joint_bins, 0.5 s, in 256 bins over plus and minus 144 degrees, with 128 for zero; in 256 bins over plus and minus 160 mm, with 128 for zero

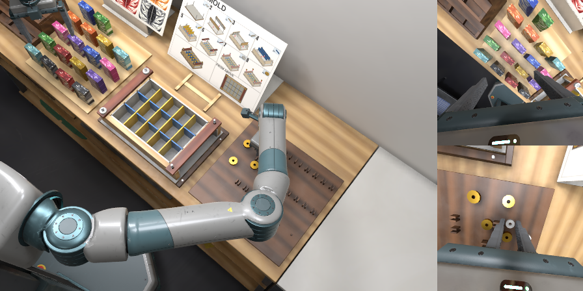R joints 79 57 -95 80 -93 75 -55, 638 -485 23, 0 0 -100, 98 -20 0, 30. L joints 91 51 -82 103 -87 98 -87, 599 306 223, 0 0 -100, 64 -76 0, 128. Torso joints 760. Camera 45 -619 1379, 36 19 -91, 47 -88 0

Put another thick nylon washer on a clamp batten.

128 128 128 128 128 128 128 0 128 128 128 128 128 128 128 255 128
